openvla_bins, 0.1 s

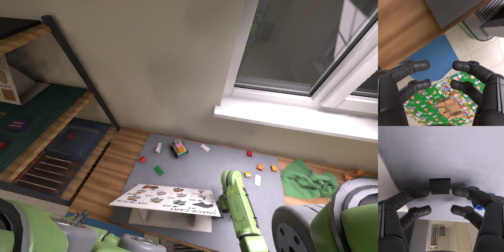R 193 457 739, 2 88 47, 100 -4 3, 34, tips 18 -25 131, 18 25 130, -18 24 130, -18 -25 131. L -462 461 623, 0 61 79, 69 57 -44, 34, tips 19 25 131, 18 -25 131, -18 -24 130, -18 24 130. Base. Camera 886, 0 -62 -79

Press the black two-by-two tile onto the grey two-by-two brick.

128 128 129 128 128 128 69 128 128 128 128 128 128 128 128 128 128 128 128 128 128 128 128 128 128 69 128 128 128 128 128 128 128 128 128 128 128 128 128 128 128
